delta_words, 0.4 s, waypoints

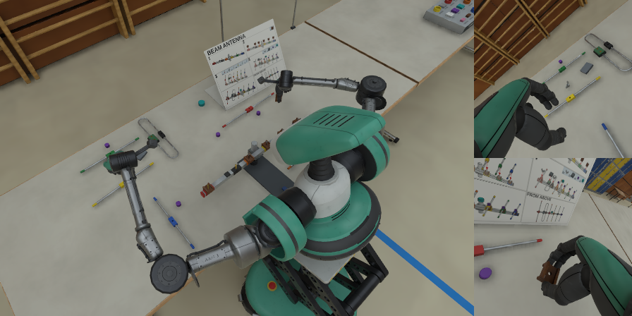R 182 1063 1125, 0 100 0, 12 0 99, 27, tips 15 27 124, 23 69 125, 6 68 125, -10 42 56, -22 42 51. L -386 919 609, 0 100 1, 67 0 -75, 40, tips 15 -19 124, 23 -74 125, 6 -75 125, -10 -40 66, -22 -40 59. Base. Camera 1157, -1 81 59, 100 2 0

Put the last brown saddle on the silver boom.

R left 64 up 40 near 134 tipnear 1 ccw 14 close 15t501515496i499492498m500493498r500500500l501500500 L right 0 close 1t500501500i500500500m500500500r500500500l500500500 B500500500
